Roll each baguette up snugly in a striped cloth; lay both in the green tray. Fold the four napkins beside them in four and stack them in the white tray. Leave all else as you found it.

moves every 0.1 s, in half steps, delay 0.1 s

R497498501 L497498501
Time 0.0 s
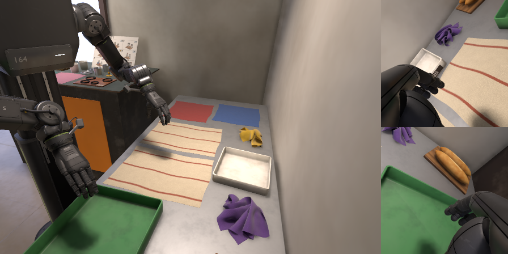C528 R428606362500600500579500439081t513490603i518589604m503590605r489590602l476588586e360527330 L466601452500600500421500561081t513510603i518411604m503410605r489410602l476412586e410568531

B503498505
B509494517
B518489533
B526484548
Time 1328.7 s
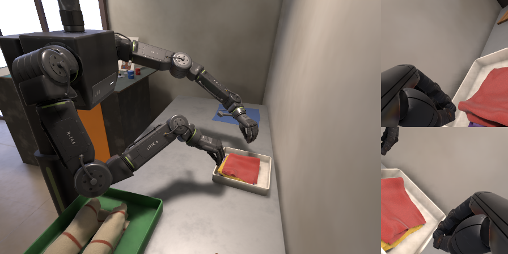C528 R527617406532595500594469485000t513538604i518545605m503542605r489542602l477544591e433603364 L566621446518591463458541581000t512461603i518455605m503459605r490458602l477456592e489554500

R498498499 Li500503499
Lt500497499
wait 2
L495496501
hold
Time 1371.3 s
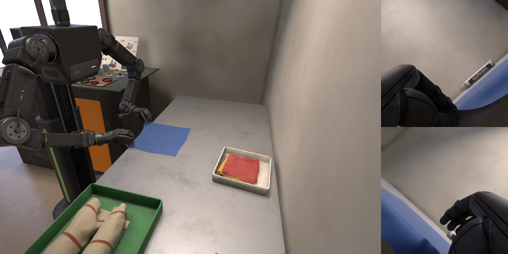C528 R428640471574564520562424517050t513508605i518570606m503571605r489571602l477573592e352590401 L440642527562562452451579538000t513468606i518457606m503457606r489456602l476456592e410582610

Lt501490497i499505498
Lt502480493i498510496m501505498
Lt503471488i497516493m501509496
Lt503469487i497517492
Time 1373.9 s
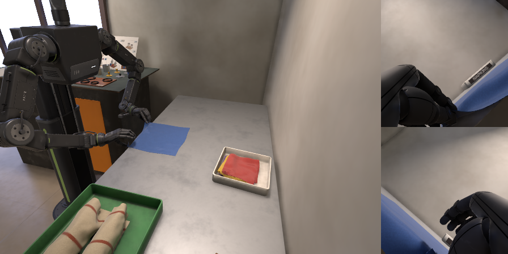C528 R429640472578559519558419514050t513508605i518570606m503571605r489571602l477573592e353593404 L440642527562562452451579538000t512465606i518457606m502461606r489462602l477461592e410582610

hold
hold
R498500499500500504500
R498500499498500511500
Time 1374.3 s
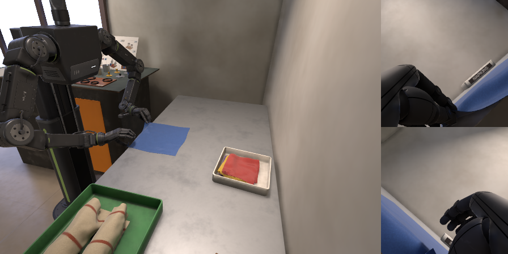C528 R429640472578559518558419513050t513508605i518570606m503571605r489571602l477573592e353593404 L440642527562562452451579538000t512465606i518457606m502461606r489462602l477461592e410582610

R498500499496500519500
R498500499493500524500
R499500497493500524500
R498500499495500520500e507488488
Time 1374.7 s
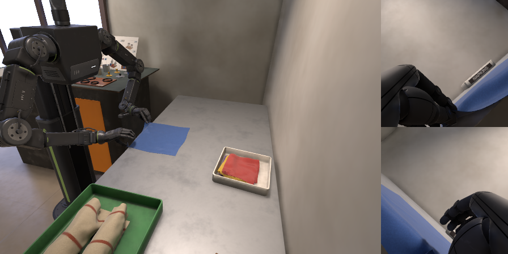C528 R429640472572568516566426515050t513508605i518570606m503571605r489571602l477573592e352591403 L440642527562562452451579538000t512465606i518457606m502461606r489462602l477461592e410582610

hold
hold
hold
hold
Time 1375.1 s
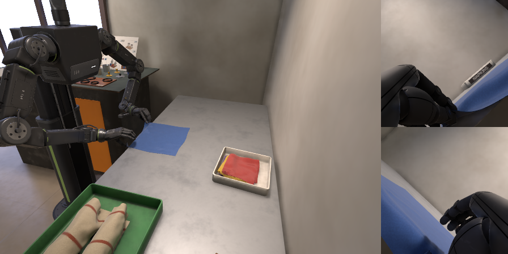C528 R429641472567573515571432516050t513508605i518570606m503571605r489571602l477573592e353590401 L440642527562562452451579538000t512465606i518457606m502461606r489462602l477461592e410582610

hold
Rt500504500i500496500m500495500r500496500l500495500
R496500500t500505500r500495500
R494502499i500496500m500495500r500495500l500495500
R491502499499500502500t500504500i500495500m500495500r500495500l500495500
R489504498t500504500i500495500m500495500r500495500l500495500
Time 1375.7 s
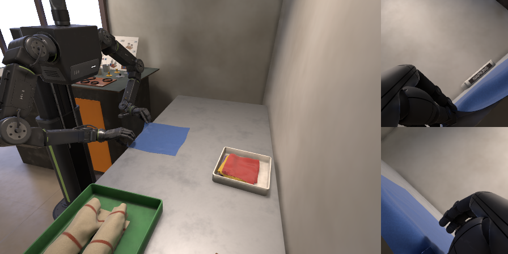C528 R428641472567573515571432516041t513512605i518567606m503566605r489567602l477568592e353590401 L440642527562562452451579538000t512465606i518457606m502461606r489462602l477461592e410582610

R489504498499502502500t500504500i500494500m500495500r500495500l500495500
R489504498t500504500i500494500m500495500r500495500l500495500
R489504498t500504500i500494500m500495500r500494500l500495500
R489504498500502500500t500505500i500494500m500495500r500494500l500495500
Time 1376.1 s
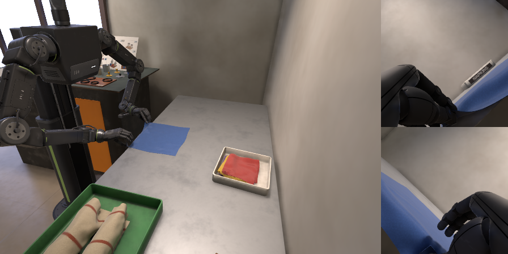C528 R427641472566574514572432516030t513517605i518560606m503559605r489560602l477561592e352590401 L440642527562562452451579538000t512465606i518457606m502461606r489462602l477461592e410582610

R489504498t500505500i500494500m500495500r500494500l500495500
R489504498502502501500t500505500i500494500m500495500r500494500l500495500
R487504499t500505500i500493500m500495500r500494500l500495500
R487504499499502502500t500505500i500493500m500495500r500494500l500495500
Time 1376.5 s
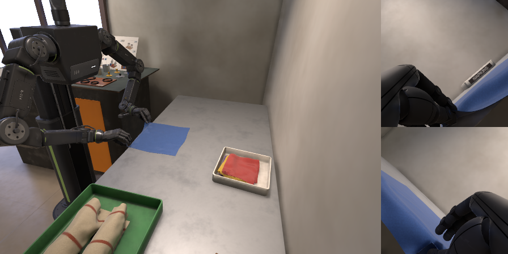C528 R426642471566574514572433515018t513522605i518552606m503553605r489553602l477555592e351590401 L440642527562562452451579538000t512465606i518457606m502461606r489462602l477461592e410582610

R489504498t500505500i500493500m500495500r500494500l500495500
R491502499500502500500t500505500i500493499m500495500r500494500l500495500
R494502499500502500500t500506500i500492498m500494500r500494500l500495500
Rt499506500m500494500r500494500l500494500
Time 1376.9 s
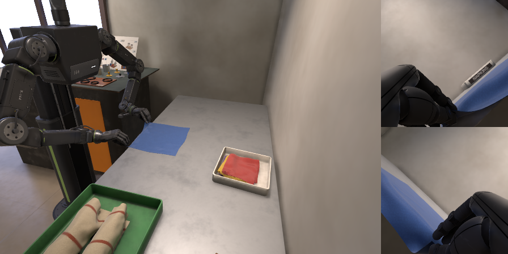C528 R424643471566574513573433515005t513528605i518544606m503547606r489545603l476548592e350590402 L440642527562562452451579538000t512465606i518457606m502461606r489462602l477461592e410582610

Rt499506500m500494500r500495499l500494500
Rt500507499m500495499l501495500
Rt501508499
Rt501508499m500499499
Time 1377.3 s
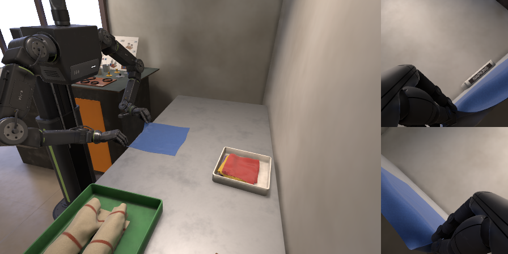C528 R424643471566574513573433514000t512533605i518540605m503540606r489539602l476541592e350590402 L440642527562562452451579538000t512465606i518457606m502461606r489462602l477461592e410582610

Rt502513495i499493497m501496498
Rt503521491i498489495m501493497
Rt504527487i498486493m501491496
hold
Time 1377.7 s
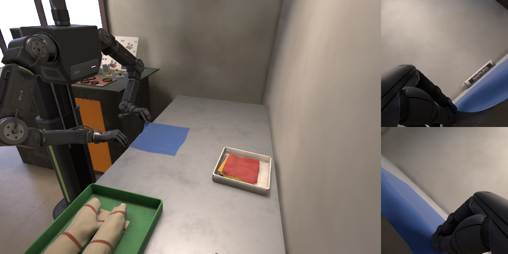C528 R424643471566574513573433514000t512537605i519539605m503540606r489539602l477540592e350590402 L440642527562562452451579538000t512465606i518457606m502461606r489462602l477461592e410582610

Rt501498501i498503501m500502499r500503500l500501500
Rt501497501r500504500l500504500
hold
Rt502500499i499498499m500499499
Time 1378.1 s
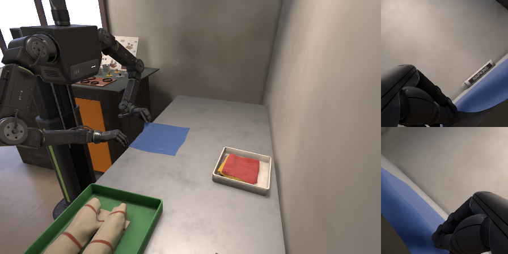C528 R424643471566574513573433514000t511539604i518542606m503542606r489541602l477541592e350590402 L440642527562562452451579538000t512465606i518457606m502461606r489462602l477461592e410582610

Rt502501499
Rt501500500i500499500m500499500
Rt501501499i501498499
Ri501498499
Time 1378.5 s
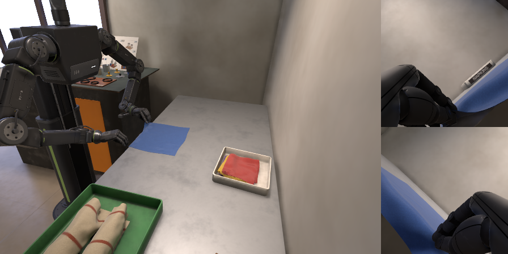C528 R424643471566574513573433514000t511538604i518542605m503542606r489542602l477544592e350590402 L440642527562562452451579538000t512465606i518457606m502461606r489462602l477461592e410582610

Rt501500499i500499500m500500499
Rt501502499i500499500m500499499
hold
hold
Rt501500500i500499500m499500500
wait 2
Rm501500500
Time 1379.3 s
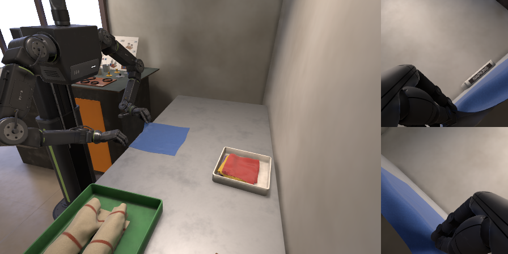C528 R424643471566574513573433514000t511538603i519541605m502542605r489542602l477544592e350590402 L440642527562562452451579538000t512465606i518457606m502461606r489462602l477461592e410582610

Rt501500500m501500500
Ri500501500
Rt500500499
Ri500501500
Rt500501499
R497496498501498498500
R491492492501496494500
R485486486502492489500
R479482481504488486500
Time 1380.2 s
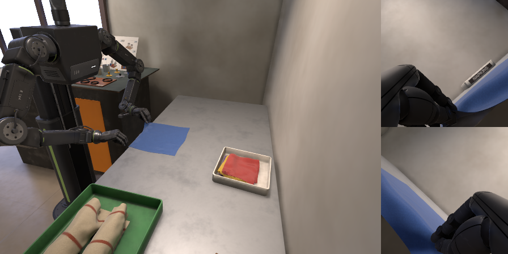C528 R423643471566574513572432515000t510537602i519540605m503542605r489542602l477544592e350590401 L440642527562562452451579538000t512465606i518457606m502461606r489462602l477461592e410582610

R476480477505486484500
R478482475506488482500i501502501
R482484480504490486500
hold
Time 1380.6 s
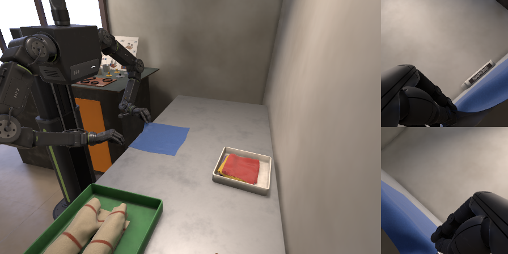C528 R420640467571568520565426518000t511537602i519540605m503542605r489542602l477544592e348585397 L440642527562562452451579538000t512465606i518457606m502461606r489462602l477461592e410582610

hold
R497498498501498498500
hold
hold
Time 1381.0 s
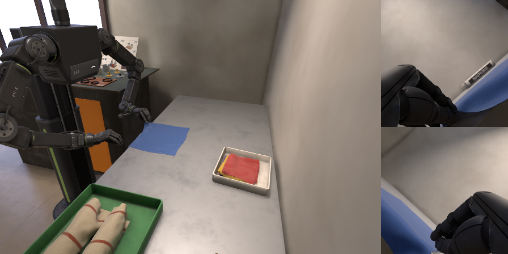C528 R419638466573565522562424519000t511538602i520542606m503542605r489542602l477544592e347584396 L440642527562562452451579538000t512465606i518457606m502461606r489462602l477461592e410582610

R499500502
R499500502
R500504500499498497500t499493502i501505502m499507502r500507502l498506501
R501510498501496494500t499475503i502522503m498523503r499523503l496520502
R505520499504490489500t499460501i501536501m498532501r499532501l498531499
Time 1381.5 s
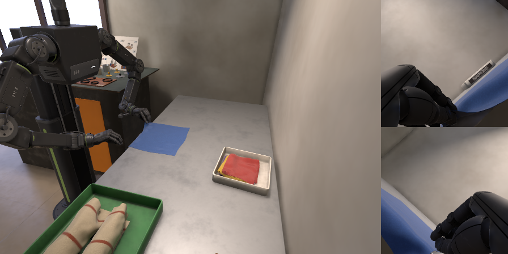C528 R419639466573564523561423519000t511537603i520543606m503544606r489544602l477545592e348584396 L440642527562562452451579538000t512465606i518457606m502461606r489462602l477461592e410582610

R508528498506486485500t500465499i501533499m501529498r501530498l502530496
R512532500506484482500t501480498i498520498m502518497l503517495
R514534504506486485500i498514497m502509498r501508498l502508497
R518532508503488490500t501498500
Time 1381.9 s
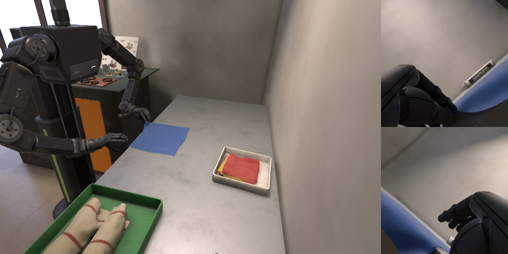C528 R420642466576558529554418521067t510498604i521575608m502578606r489579603l476579590e350586398 L440642527562562452451579538000t512465606i518457606m502461606r489462602l477461592e410582610

R520528514501490494500i499508498r500501500
R521520515t501500501
R523514516501496498500t501501500i499503499
R524506514t501502500i499500499
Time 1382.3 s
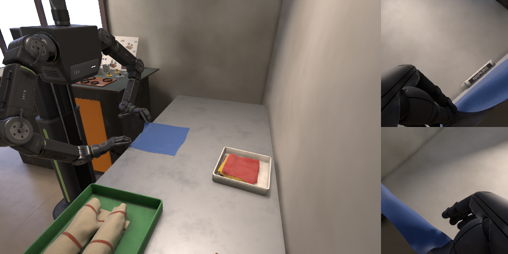C528 R424647468577553535548415522075t511495604i519583606m503582605r490582602l476582589e355590402 L440642527562562452451579538000t512465606i518457606m502461606r489462602l477461592e410582610

R524502514t501501500i499500499
R524500514i500502499
R524498514
R524498514
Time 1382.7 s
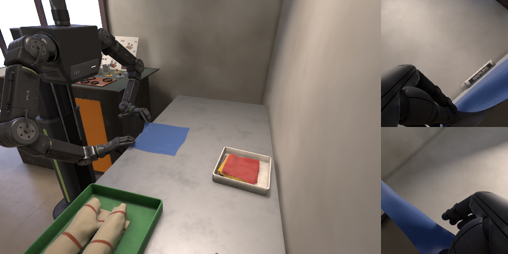C528 R428648470577553536548415522072t512497604i517580607m503582605r490582602l476582589e358592404 L440642527562562452451579538000t512465606i518457606m502461606r489462602l477461592e410582610

R522498513i500504498
R519496511i500504498
R516492509
R509488505
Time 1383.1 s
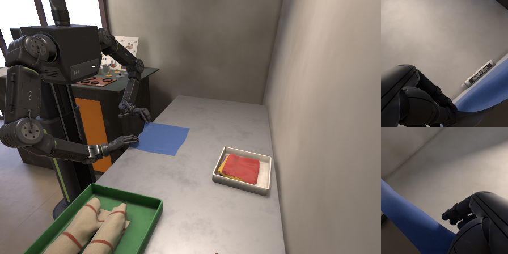C528 R432648472577553536548415523072t513497604i517580607m503582605r490582602l476582589e360593405 L440642527562562452451579538000t512465606i518457606m502461606r489462602l477461592e410582610

R503484502i500503498
R499482502i500503498
R497482501i500503498
R495484501500502500500
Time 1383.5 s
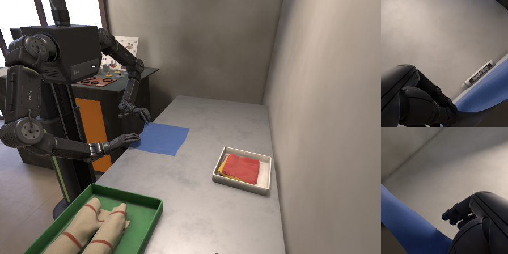C528 R434646473577553536548415523072t513497604i517580607m503582605r490582602l476582589e360593405 L440642527562562452451579538000t512465606i518457606m502461606r489462602l477461592e410582610

R491484499
R490484501500504500500
R490484501500504500500
R490484501499506502500
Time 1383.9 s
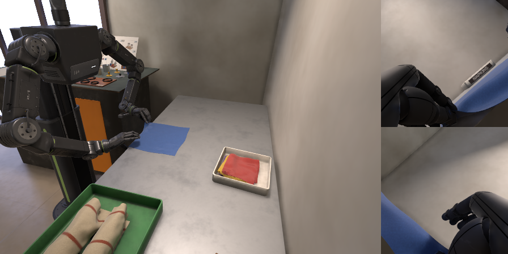C528 R433643473577553535549415522072t513497604i517580607m503582605r490582602l476582589e359592404 L440642527562562452451579538000t512465606i518457606m502461606r489462602l477461592e410582610

R493482500499506502500
R493482500499506502500
R494482499499506502500
R493482500499508502500
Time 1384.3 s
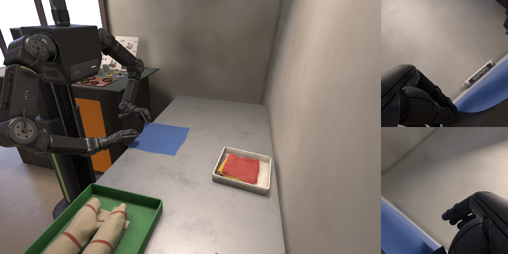C528 R432641473578554532550416521072t513497604i517580607m503582605r490582602l476582589e357591403 L440642527562562452451579538000t512465606i518457606m502461606r489462602l477461592e410582610

R494482499499508502500
R495484501499508502500
R496488500
R497492501500504500500
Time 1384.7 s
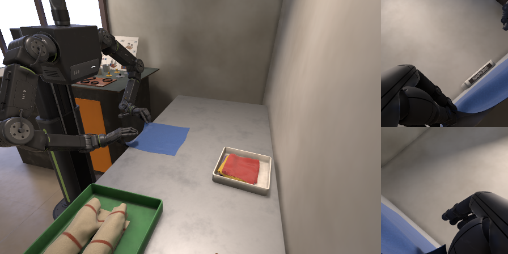C528 R431638473578556528552417519072t513497604i517580607m503582605r490582602l476582589e355590402 L440642527562562452451579538000t512465606i518457606m502461606r489462602l477461592e410582610

R497496501
hold
hold
hold
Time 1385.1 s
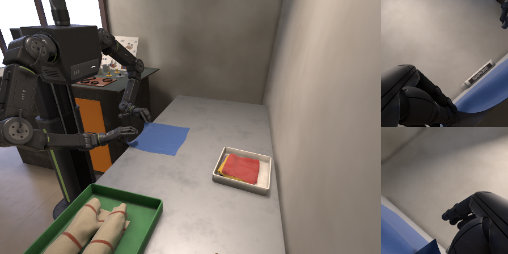C528 R431637473578556527553417518072t513497604i517580607m503582605r490582602l476582589e354591402 L440642527562562452451579538000t512465606i518457606m502461606r489462602l477461592e410582610

Rt500504500m500497500r500497500l500497501
R496500500500502500500t500506500i500503498m500495500r500495500l500496502
R494502499499502502500i500503498m500495500r500495500
R492504498499504502500t500505500i501503498m500495500r500495500l500496502
R492506498499506502500t500505500i501503498m500495500r500495500
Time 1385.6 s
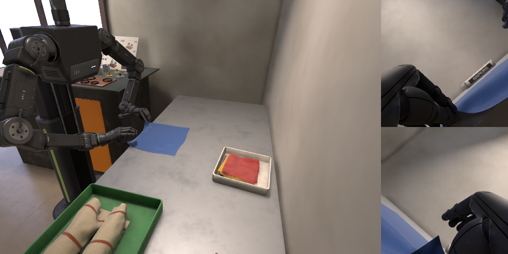C528 R430637473578556526553417518063t513502604i517580607m503577605r490577602l476579590e354591402 L440642527562562452451579538000t512465606i518457606m502461606r489462602l477461592e410582610

R491506499501506503500t500505500i500503498m500495500r500495500l501496501
R491506499501506503500t500505500i500508498m500495500r500495500l501494500
R489506498499506502500t500505500m500495500r500495500l500495500
R489506498498506503500t500504500m500495500r500495500l500496500
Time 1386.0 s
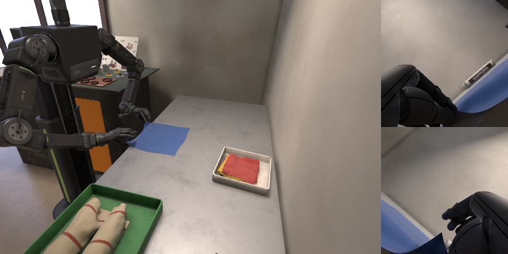C528 R429639472578558523555418516056t513508604i517583606m503570605r490571602l477571592e353591403 L440642527562562452451579538000t512465606i518457606m502461606r489462602l477461592e410582610

R489506498498506503500t500504500m500495500r500495500l500495500
R489506498501506503500t500504500m500495500r500495500l500495500
R490506497501508503500t500504500m500495500r500495500l500495500
R490506497499508502500t500503500m500495500r500495500l500495500
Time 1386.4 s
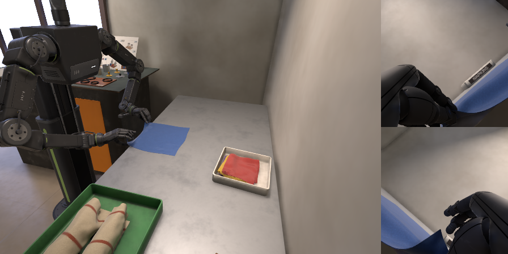C528 R428640472578559520557419515050t513513604i518587605m503564605r490564602l477565592e351592404 L440642527562562452451579538000t512465606i518457606m502461606r489462602l477461592e410582610

R490506497499506502500t500503500m500495500r500495500l500495500
R489506498498506503500t500503500m500495500r500495500l500495500
R489506498498506503500t500503500m500495500r500495500l500495500
R491506499499506502500t500503500m500495500r500495500l500495500
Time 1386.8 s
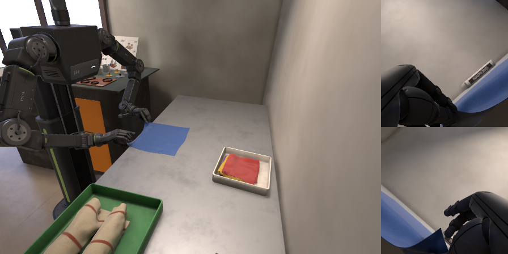C528 R426641471578560517559420513043t513517604i518587605m503558605r490558602l477559592e350593404 L440642527562562452451579538000t512465606i518457606m502461606r489462602l477461592e410582610

R492506498499506502500t500503500m500495500r500495500l500495500
R494504499t500504500m500495500r500495500l500495500
R494504499499504502500t500504500m500494500r500495500l500495500
Rt500504500m500494500r500495500l500495500
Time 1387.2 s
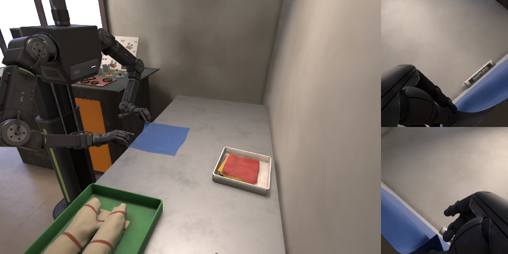C528 R425642471578561514560421511036t513521604i518587605m503551606r490552602l477553592e349593405 L440642527562562452451579538000t512465606i518457606m502461606r489462602l477461592e410582610

Rt500504500m500494500r500495500l500495500
Rt500504500m500494500r500495500l500495500
Rt500504500m500494500r500495500l500495500
Rt500504500m500494499r500495500l500495500
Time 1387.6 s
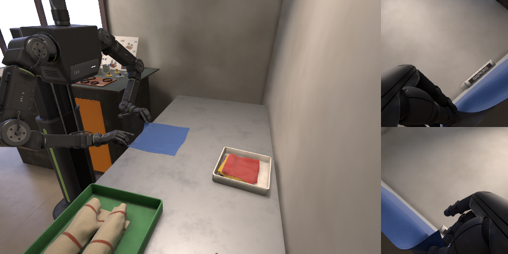C528 R425642471578562513561421511028t513525605i518587605m503544606r490545602l477546592e348594405 L440642527562562452451579538000t512465606i518457606m502461606r489462602l477461592e410582610

Rt500504500m500495499r500494500l500495500
Rt499504500l500496500
Rt499504500
Rt500505500
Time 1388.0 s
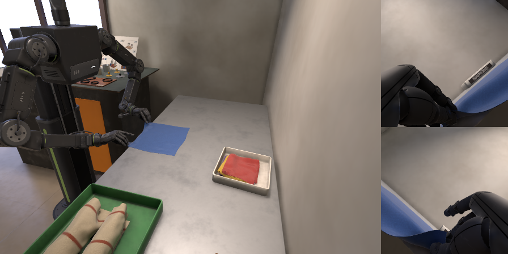C528 R425642471578562513561421511021t513530605i518587605m503539605r490539603l476541592e348594405 L440642527562562452451579538000t512465606i518457606m502461606r489462602l477461592e410582610

Rt500505500
Rt500506500
Rt500507499
Rt500508499
